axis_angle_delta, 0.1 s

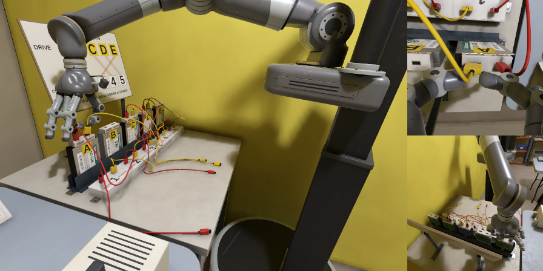R 608 476 198, -10 6 -99, -34 94 9, 15, tips 0 -24 160, 30 95 177, 0 15 161, -30 95 177. Base. Camera -53 755 454, 52 -76 -39, -80 -59 8

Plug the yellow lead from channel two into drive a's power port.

position: 0.0 0.0 -0.4; gripper: 0.0; thumb: 0.0 1.0 -0.6; index: 0.0 0.0 0.0; middle: 0.0 -1.2 -0.7; ring: 0.0 0.0 0.0
base: 0.0 0.0 0.0
